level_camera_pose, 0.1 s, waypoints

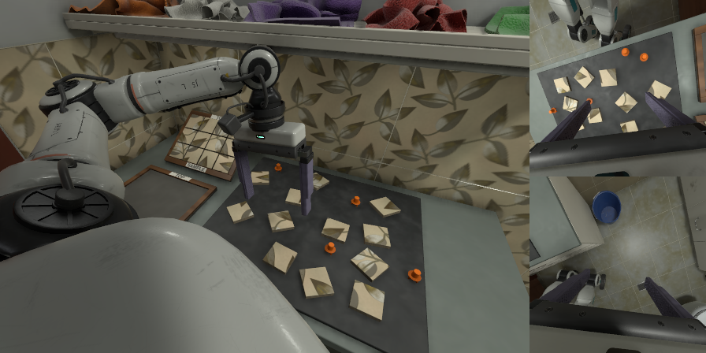R 477 256 -170, 0 100 0, 56 0 -83, 128. L 23 350 370, 12 99 -12, -85 16 51, 128. Base. Head 56 38. Camera 476, 0 62 79, 100 0 0
R619564208500600500556500417128 L506588342512599488415516551128 B500500500 E500500

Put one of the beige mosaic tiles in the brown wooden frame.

L510594344508599491416512553128 E499500
